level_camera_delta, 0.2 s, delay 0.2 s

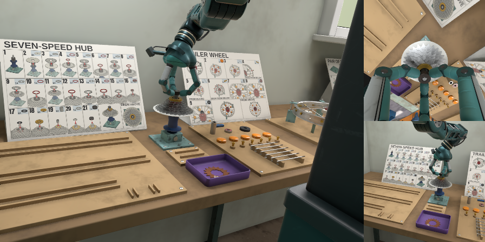R 6 221 900, 0 100 0, 66 0 75, 22, tips 0 -19 136, 17 10 137, -16 10 136. Base. Camera 367, 4 32 95, 99 -11 0

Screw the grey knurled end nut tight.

R500500499500519500483t500504497i494497495m506496496 B500500500
